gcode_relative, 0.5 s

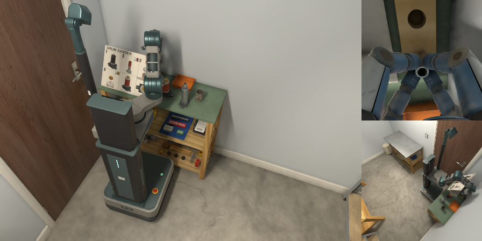R 574 49 104, 8 7 -99, 61 -79 -1, 12, tips 0 -15 157, 15 0 157, 0 16 157, -16 0 157. Base. Camera -997 -600 1449, 63 17 -76, 29 -96 3

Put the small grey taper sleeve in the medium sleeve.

G91 G1 X0.0 Y-0.2 Z13.5 A0.0 B0.0 C0.0 S0.0
M100 (thumb) 0.0 7.9 -4.9
M100 (index) -10.2 0.0 -9.3
M100 (middle) 0.0 -10.6 -10.3
M100 (ring) 11.5 0.0 -9.5
